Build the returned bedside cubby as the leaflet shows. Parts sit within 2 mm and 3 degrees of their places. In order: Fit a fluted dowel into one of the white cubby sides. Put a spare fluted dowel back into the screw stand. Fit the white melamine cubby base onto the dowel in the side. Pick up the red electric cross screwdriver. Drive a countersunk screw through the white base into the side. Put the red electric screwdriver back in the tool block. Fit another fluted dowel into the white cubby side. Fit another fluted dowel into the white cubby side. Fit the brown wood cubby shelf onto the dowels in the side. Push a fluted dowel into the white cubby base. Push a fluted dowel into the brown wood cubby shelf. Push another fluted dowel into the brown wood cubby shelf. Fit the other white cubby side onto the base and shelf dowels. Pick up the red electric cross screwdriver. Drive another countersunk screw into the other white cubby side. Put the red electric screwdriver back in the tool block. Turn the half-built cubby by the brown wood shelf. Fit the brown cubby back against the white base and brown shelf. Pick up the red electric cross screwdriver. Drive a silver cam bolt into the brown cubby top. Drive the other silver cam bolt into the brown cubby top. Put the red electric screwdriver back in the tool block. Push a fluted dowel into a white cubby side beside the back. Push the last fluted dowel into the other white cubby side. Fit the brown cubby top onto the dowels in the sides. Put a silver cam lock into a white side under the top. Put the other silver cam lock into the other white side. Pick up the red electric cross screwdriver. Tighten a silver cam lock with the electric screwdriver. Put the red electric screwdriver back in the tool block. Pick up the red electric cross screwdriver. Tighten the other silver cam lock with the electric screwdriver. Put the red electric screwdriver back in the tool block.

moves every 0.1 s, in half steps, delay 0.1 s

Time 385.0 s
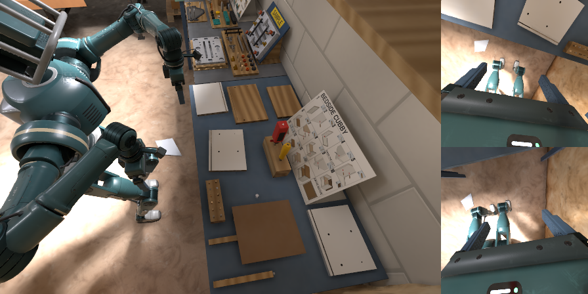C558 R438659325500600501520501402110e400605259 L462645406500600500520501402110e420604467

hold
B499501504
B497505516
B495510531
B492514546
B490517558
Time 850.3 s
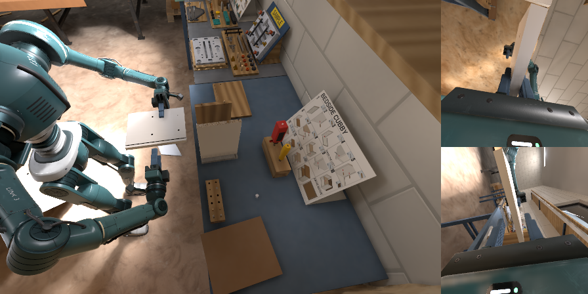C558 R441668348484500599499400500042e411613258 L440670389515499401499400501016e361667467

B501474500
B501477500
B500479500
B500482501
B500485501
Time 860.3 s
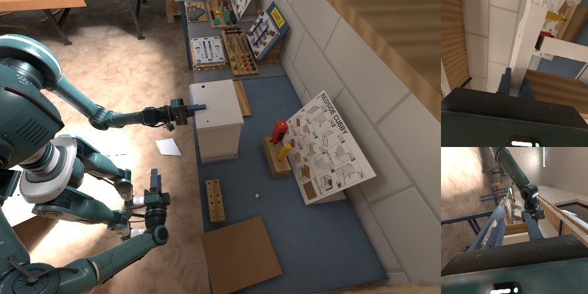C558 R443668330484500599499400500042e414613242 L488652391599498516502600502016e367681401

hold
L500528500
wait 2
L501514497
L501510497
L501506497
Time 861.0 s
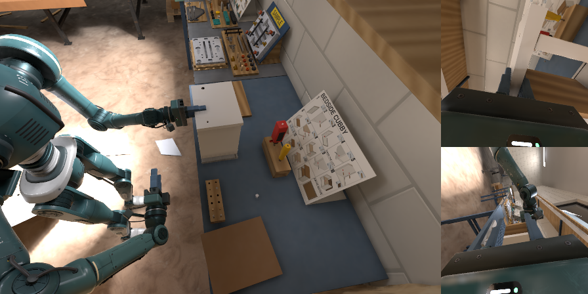C558 R444668331484500599499400500042e414613242 L488654392599499517501600499016e366681401

L501502497500500504524
hold
hold
L500502500
L500500500
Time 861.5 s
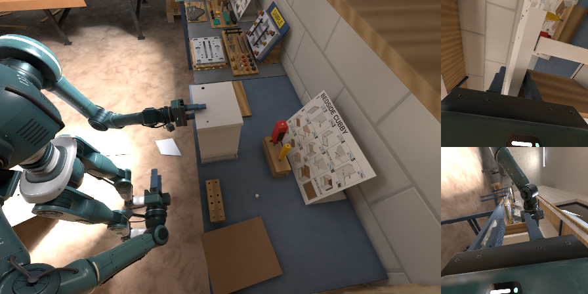C558 R444668330484500599499400500042e414613242 L488654391599501517499600499040e366681401

hold
hold
L493500499
L481500497
L452502493e461514511
L424502487e440518517
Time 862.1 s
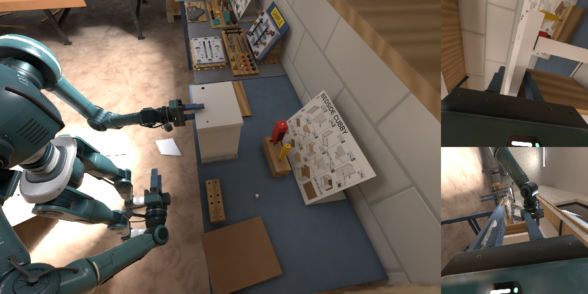C558 R444668330484500599499400500042e414613242 L483654390599501517499600499040e362682401

L415500486e435518520
L424500487e445514524
L454500492e467508520
L481500497
L495500498
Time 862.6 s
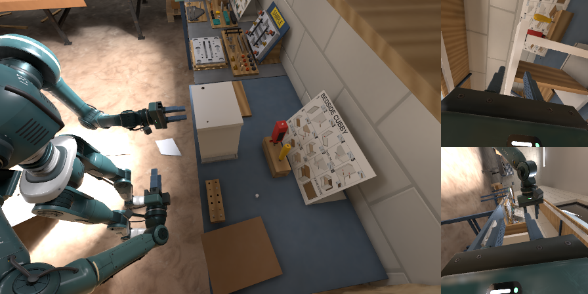C558 R444668331484500599499400500042e414613242 L467654388599501517499600499040e351685406

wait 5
L501502502
hold
L501502502
hold
hold
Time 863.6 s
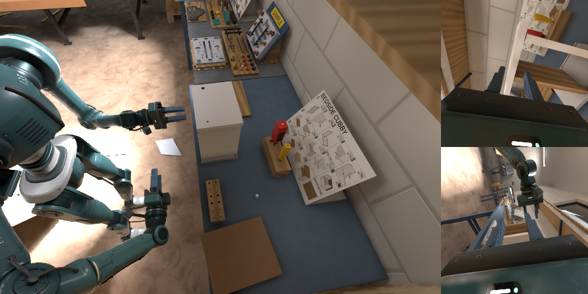C558 R444668331484500599499400500042e414613242 L467654388599501517499600499040e351685406

R503494501503502501500
R509484505507504501500
R520464512514510503500
R532440515522518506500
R543418517532524509500
R554404517539528512500
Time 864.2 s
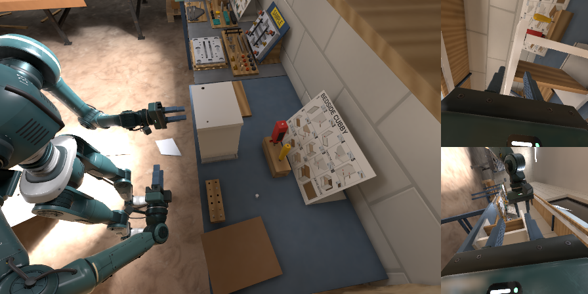C558 R450656334497483599503401483042e412614240 L467654388599501517499600499040e351685406

R561398512543530515500
R564398503543534515500
R564402492543534517500
R563408486542534520500
R564416477542534524500
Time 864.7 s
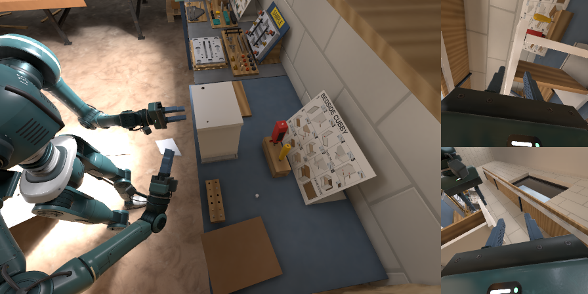C558 R466631334527451583507415448042e411617239 L467654388599501517499600499040e351685406

R563426469541534527500e497504497
R561436463539534528500e501504502
R557448460538534530500e501504502
R554462457537532533500e500504500
R549474457534530536500e503498503
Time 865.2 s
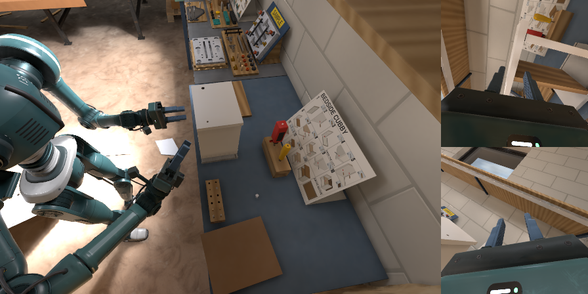C558 R482614324563439549506441419042e410618239 L467654388599501517499600499040e351685406

R544488459533528539500
R538498461531526541500
R529512465529524546500
R520524470526522550500
R511534478524518551500
